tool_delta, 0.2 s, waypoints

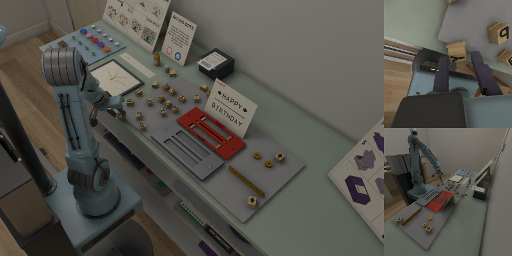R -305 1054 1034, 38 91 16, 92 -35 -18, 33. Camera 1087, 0 74 67, 100 0 0

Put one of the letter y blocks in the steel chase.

R500502508500500500500
